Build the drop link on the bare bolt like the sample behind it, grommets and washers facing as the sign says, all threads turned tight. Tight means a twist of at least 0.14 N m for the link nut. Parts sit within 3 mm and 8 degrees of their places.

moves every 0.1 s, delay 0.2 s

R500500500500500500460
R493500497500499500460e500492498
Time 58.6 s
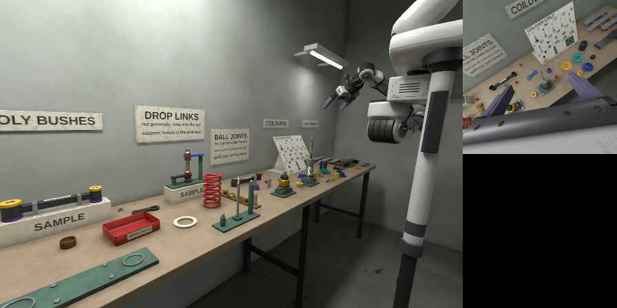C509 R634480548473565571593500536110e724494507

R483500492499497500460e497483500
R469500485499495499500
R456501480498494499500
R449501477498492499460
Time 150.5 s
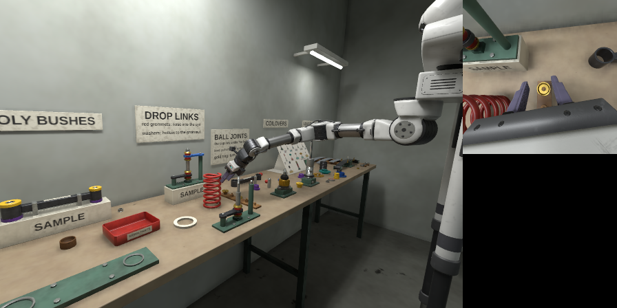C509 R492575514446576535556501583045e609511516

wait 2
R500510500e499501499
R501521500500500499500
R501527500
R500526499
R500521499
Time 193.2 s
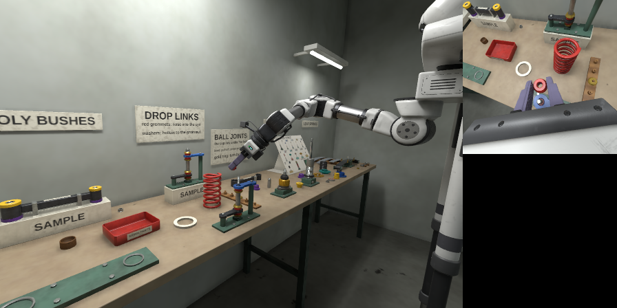C509 R500544447433572518526500597027e597482504

R500501499
hold
R500500500
hold
hold
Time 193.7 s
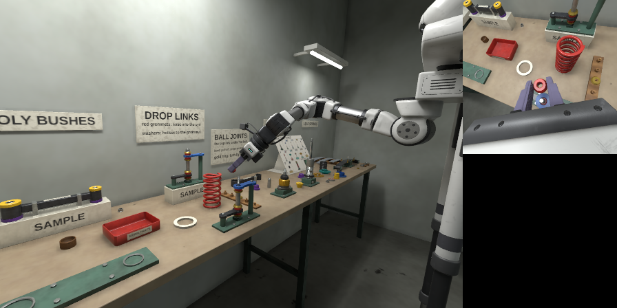C509 R500545446433572518526500597027e596483503

R507500496
R514501492
R515501491
R511502494
R506504497
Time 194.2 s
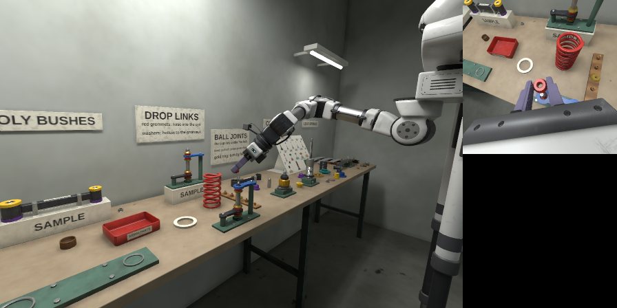C509 R504545444433572518526500597027e597483503

R503505499
R501506500
R500507500
R500510500
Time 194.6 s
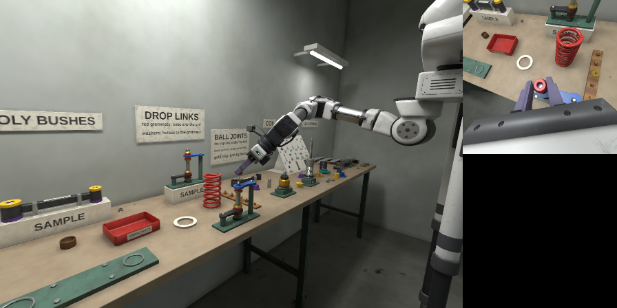C509 R506547443433572518526500596027e597483504

R500513500
R500517500
R500518500e496506498
R500515500e497506499
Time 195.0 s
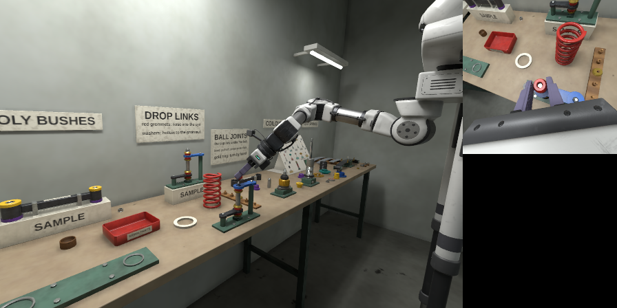C509 R506553443433572518526500597027e596487504

R500511500e498506500
R500506500
hold
hold
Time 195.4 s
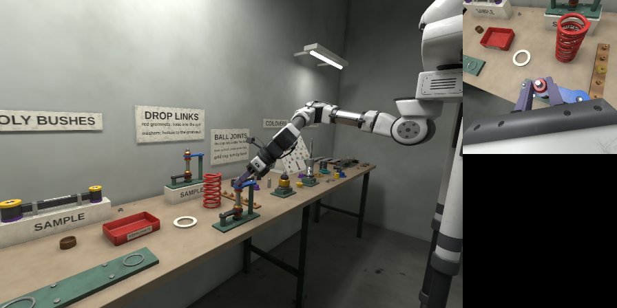C509 R506557443433572518526500597027e595489504

R500501500500500500515
hold
hold
hold
hold
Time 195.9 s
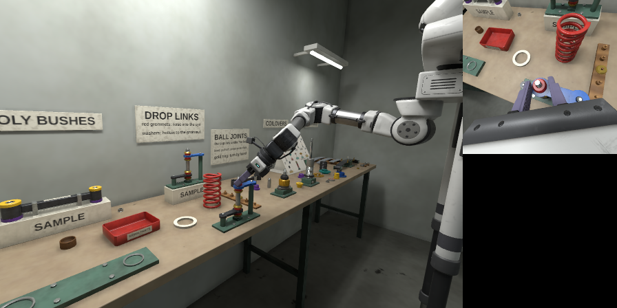C509 R506557443433572518526500596041e595489504

hold
R500496500
R500486500
R500477507500501500500
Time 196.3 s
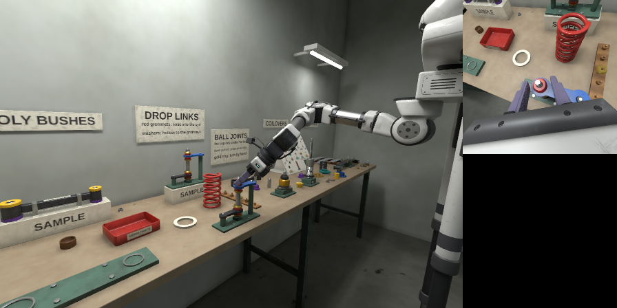C509 R506557443433572518526500597042e595489504

R501472519500503499500
R503477533499505499503
R504486545499507499500e524489515
R505495551499509498500e524492515
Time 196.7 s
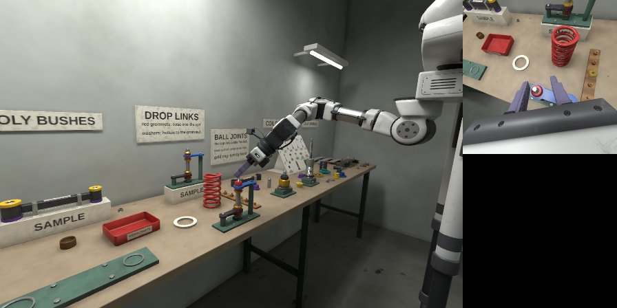C509 R506547451434573521530500595042e600483507

R505498553499510498500
R505502553499509498500
R505507553499509498500
R504515550500509498500
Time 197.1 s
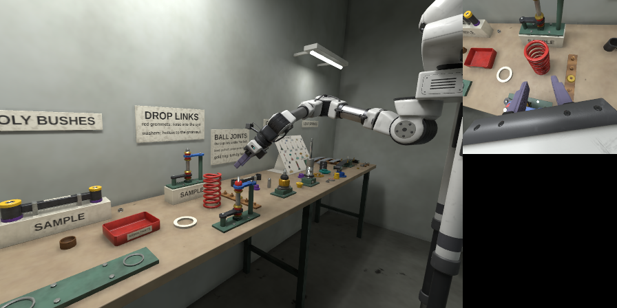C509 R507546473440575528542500591045e610481514

R504524545500508499500
R504534536500506499500
R503542527499505499500e501522505
R502545518e498523503
